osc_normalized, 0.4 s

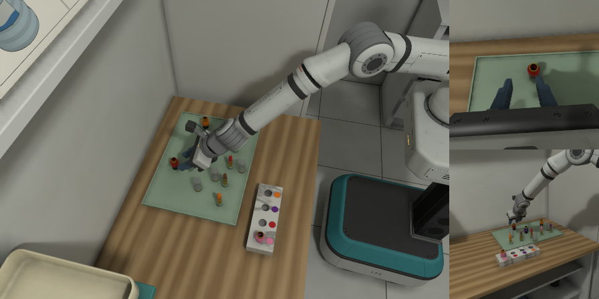R 812 336 845, 67 6 -74, 8 -100 0, 39. Camera 513 875 1713, 18 -57 -80, -96 -28 -1

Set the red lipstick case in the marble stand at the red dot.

[0.171, -0.098, -0.014, -0.011, 0.002, -0.018, 0.30]
